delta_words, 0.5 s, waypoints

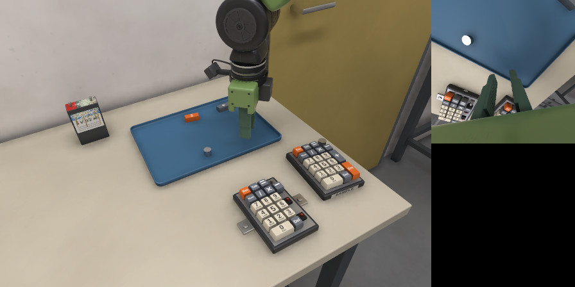R 46 409 514, 0 100 0, 31 0 95, 26. Base. Camera 452, -3 65 76, 100 5 0

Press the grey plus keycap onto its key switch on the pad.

R left 36 down 4 away 111 ccw 35 B500500500
